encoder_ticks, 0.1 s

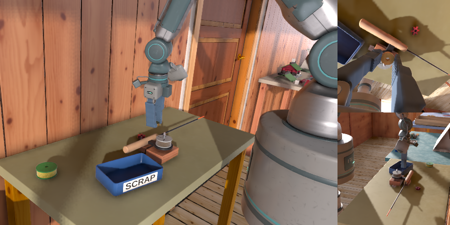R joints -4 41 116 -20 23 -169, 518 0 122, 2 -14 -99, 21 -97 14, 30. Torso joints 318. Camera 1 755 466, 50 -80 -32, -82 -56 11
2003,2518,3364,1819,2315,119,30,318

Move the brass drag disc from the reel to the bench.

1992,2565,3250,1864,2385,116,24,318
